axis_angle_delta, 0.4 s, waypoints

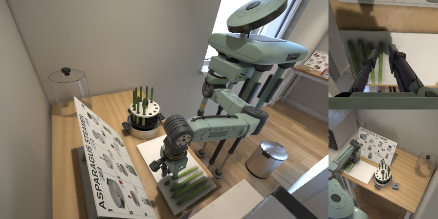R 703 317 894, -6 0 -100, 8 -100 0, 27. Base. Camera 925 543 1423, -45 -67 -59, -87 47 12

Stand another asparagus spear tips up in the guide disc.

position: 0.0 0.1 -2.0; rotation: -0.09 -1.00 -0.01 0.5
base: 0.0 0.0 0.0
